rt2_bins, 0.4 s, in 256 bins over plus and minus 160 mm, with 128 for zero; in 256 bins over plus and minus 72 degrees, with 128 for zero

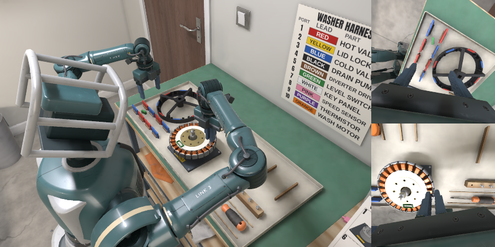R 448 30 144, -1 1 -100, 26 -97 -1, 10. L 404 409 154, -1 -1 -100, 97 25 -1, 80. Base. Camera 19 -561 878, 36 65 -67, 83 -55 -7

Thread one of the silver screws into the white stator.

0 131 165 133 128 127 183 255 128 128 128 128 128 128 69 128 128 128
